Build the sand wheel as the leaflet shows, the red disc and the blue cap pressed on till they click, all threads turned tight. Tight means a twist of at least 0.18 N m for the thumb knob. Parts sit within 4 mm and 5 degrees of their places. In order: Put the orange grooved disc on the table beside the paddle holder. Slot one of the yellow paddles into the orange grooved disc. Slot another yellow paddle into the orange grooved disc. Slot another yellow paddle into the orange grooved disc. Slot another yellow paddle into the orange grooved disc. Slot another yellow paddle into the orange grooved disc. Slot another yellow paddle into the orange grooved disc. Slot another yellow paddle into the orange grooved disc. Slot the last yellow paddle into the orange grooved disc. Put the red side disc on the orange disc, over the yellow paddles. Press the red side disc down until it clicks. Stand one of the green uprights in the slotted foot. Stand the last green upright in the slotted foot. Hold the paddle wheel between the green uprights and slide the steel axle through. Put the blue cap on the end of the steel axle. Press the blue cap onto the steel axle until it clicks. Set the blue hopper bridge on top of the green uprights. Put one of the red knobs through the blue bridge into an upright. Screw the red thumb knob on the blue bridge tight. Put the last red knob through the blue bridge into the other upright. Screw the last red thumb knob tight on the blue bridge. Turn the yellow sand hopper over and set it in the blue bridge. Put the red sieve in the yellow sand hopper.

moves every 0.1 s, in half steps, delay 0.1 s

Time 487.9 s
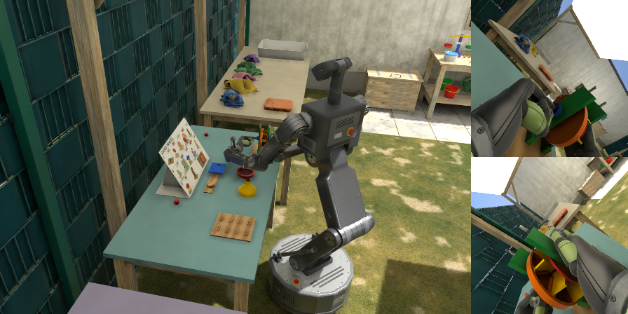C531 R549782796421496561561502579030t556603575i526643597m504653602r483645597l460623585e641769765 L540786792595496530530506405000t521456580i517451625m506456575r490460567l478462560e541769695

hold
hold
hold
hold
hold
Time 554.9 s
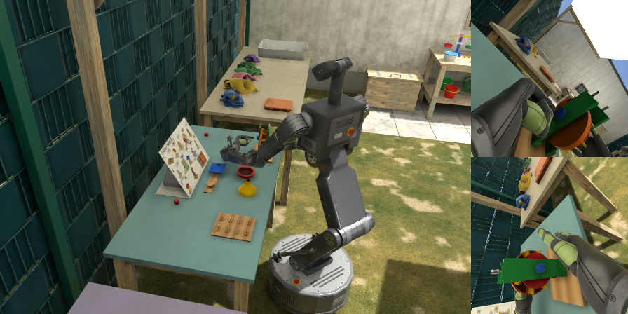C531 R573785788401500516514550585045t576576593i526630610m505640613r484616616l462610596e685764782 L536786793595497530530506405000t521456580i517453624m506456575r490460567l478462560e538765698

Rt441427522i499481510m501473508r506443450l514443461
Rt458456504r503483464l510478464
Rl505498484
Rt491493498m500499500r500500494l502500494
Rt494512501i500486501m500488500l501500496
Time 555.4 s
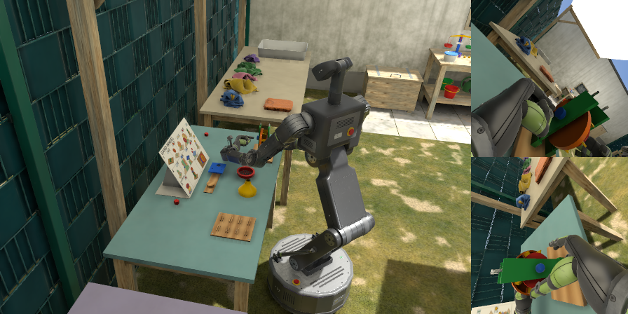C531 R573785788401500516514550585096t521489624i524606624m507606626r490539570l478539563e685764782 L536786793595497530530506405000t521456580i517453624m506456575r490460567l478462560e538765698

R499498498t495512501
R498498499t499514501i500487500m500489500
R494498500500502500500i500489500m500489500
R492498500500504500500t500504500i500488500m500488500e484500502
R491498498i500488500m500488500
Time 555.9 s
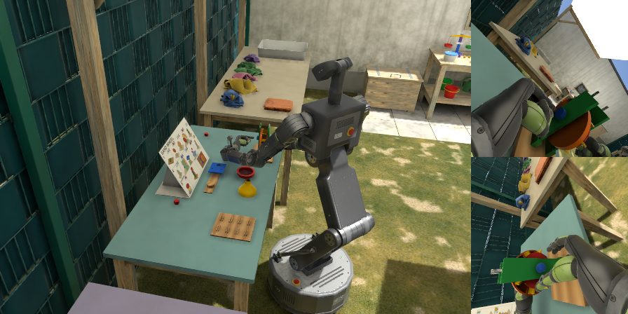C531 R571785788401500517515550585068t516504627i524586626m506590626r490540567l479539560e684764782 L536786793595497530530506405000t521456580i517453624m506456575r490460567l478462560e538765698

R493498498500502500500t499501498i500488500m500488500
R494498500500504500500t500508499i500493500m500488500
R494496500t500511500i500494500m500494500
R496498499500502500500t500511500m500494500
Rt500511500i500497500
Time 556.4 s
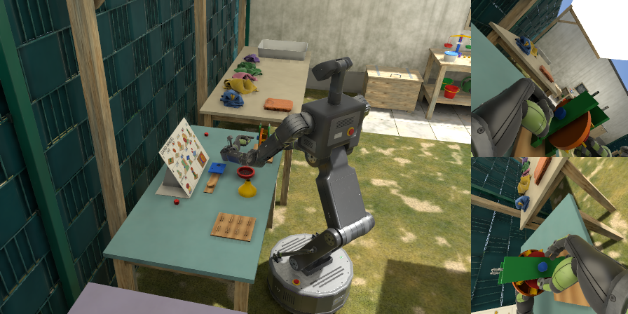C531 R569785788402500520517550585045t515513625i524572626m506574626r490540567l479539560e680765781 L536786793596497529530506405000t521456580i517453624m506456575r490460567l478462560e538765698

Rt500502500i499497500
Rt501510498i499494499m500493498r500501498l500501498
Rt500502500i500499500m500499500r500501499l500500499
R498496499t501512498i500496499m500495498r500501498l500500499
R492496500t499500501i500503501m500503501r500500501l500500501
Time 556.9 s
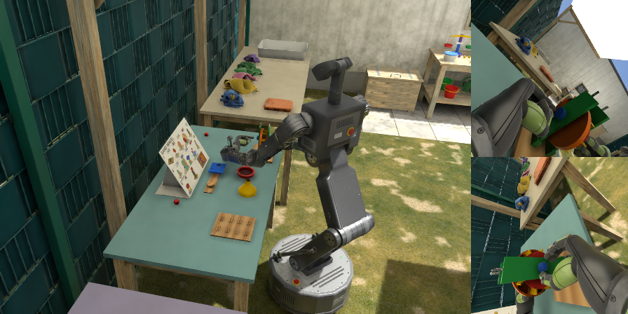C531 R569785788402500520517550585029t516523624i523567625m506567625r490540565l478539559e680765781 L536786793596497530530506405000t521456580i517453624m506456575r490460567l478462560e538765698

R486498502i500503500
R484498502m500504501
R490498503t500499500
hold
hold
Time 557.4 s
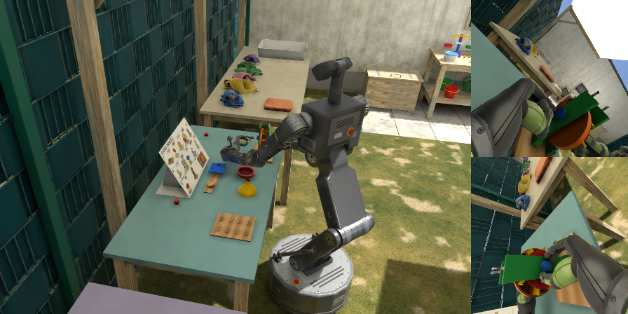C531 R566785789402500520517550585031t515524624i524570625m506570625r490540566l478539560e677766781 L536786793596497530530506405000t521456580i517453624m506456575r490460567l478462560e538765698

R501498498
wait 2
Rt500505500i500496500m500495500
hold
Rt500505500i500496500m500495500
Rt500504500i500496500m500495500
Rt500504500i500496500m500495500
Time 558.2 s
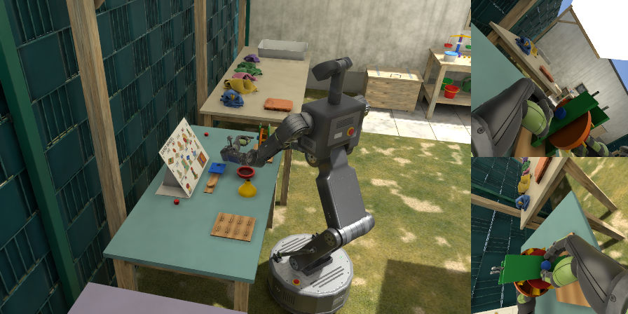C531 R566785789402500520517550585022t515529624i524566625m506565625r490540566l478539560e677766781 L536786793595497530530506405000t521456580i517453624m506456575r490460567l478462560e538765698

Rt500504500i500496500m500495500
Rt500499500i500495500m500494500
Rt500503499i500499500m500499499
Rt501508498i500498499m500498498r500500498l501500498
Ri500500499r500500497
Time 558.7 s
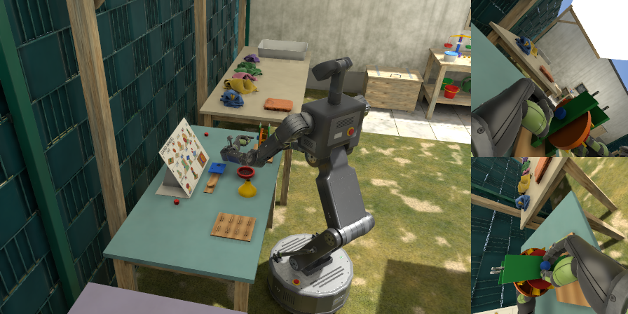C531 R566785789402500520517550585017t515529625i524562626m507560626r490540566l478539560e677766781 L536786793595497530530506405000t521456580i517453624m506456575r490460567l478462560e538765698

Rt501507498i499498499l501500497
Rt500505499r500500497
Rm500497499r500500497l500500498
Rl500501498
hold
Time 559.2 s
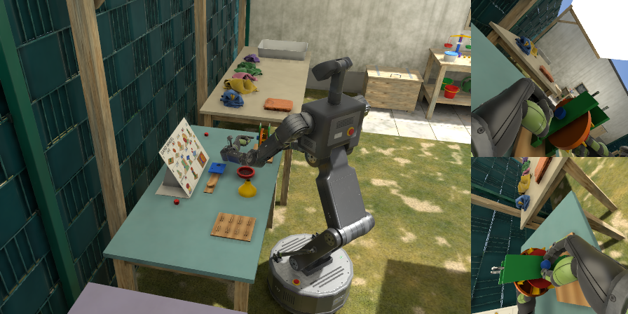C531 R566785789402500520517550585016t515531624i523563625m507561625r490540562l479539556e677766781 L536786793595497530530506405000t521456580i517453624m506456575r490460567l478462560e538765698

Rr499501498l500501499
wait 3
R504498499
R506498498
R506498498
R506498498
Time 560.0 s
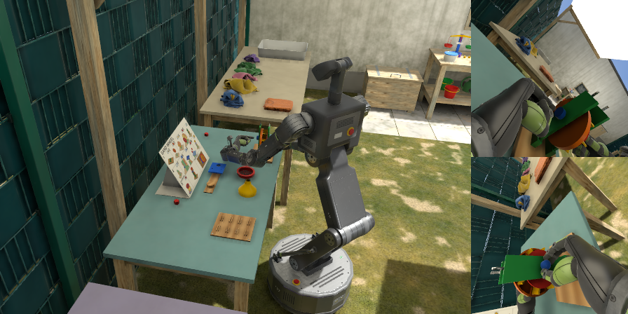C531 R566785789402500520517550585016t515531624i523563625m507561625r490541560l478541554e677766781 L536786793596497530530506405000t521456580i517453624m506456575r490460567l478462560e538765698

hold
hold
hold
R506498498 L506498500500502500500
R508498498 L513498503500504500500
R514498496 L516498504500506500500
